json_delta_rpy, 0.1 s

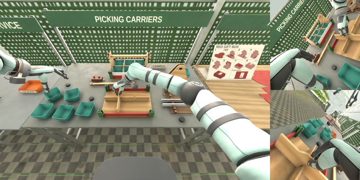R 521 108 102, -5 8 -100, -4 100 8, 2, tips 13 32 105, 17 46 106, 3 46 105. L 442 361 272, -1 0 -100, -94 34 1, 81, tips 13 10 103, 18 -89 104, 3 -90 105. Base. Head 0 42. Camera 136 2 578, 66 0 -75, 0 -100 0

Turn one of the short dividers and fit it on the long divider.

{"right": {"position": {"x": -0.2, "y": -0.2, "z": -0.9}, "grip": 0.00}}
